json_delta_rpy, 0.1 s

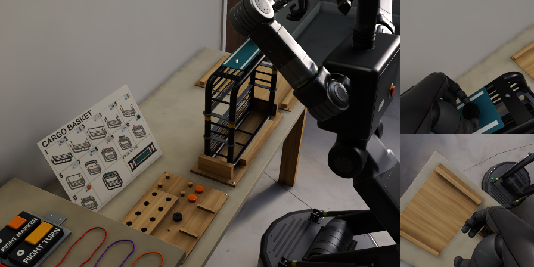R 430 -347 393, 79 8 -61, -61 -6 -79, 41, tips 15 19 124, 24 75 125, 6 75 125, -10 40 66, -21 39 60. L 402 -36 412, -1 0 -100, -99 -13 1, 14, tips 15 -27 125, 15 -67 126, 7 -45 63, -10 -43 56, -22 -42 51. Base. Camera -310 1408 1180, 44 -67 -60, -83 -55 0

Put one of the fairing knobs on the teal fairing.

{"right": {"position": {"x": 0.5, "y": -0.2, "z": -0.3}, "grip": 0.44}, "left": {"position": {"x": -0.4, "y": -0.8, "z": -1.1}, "rotation": {"roll": -0.2, "pitch": -0.5, "yaw": -13.0}, "grip": 0.00}}
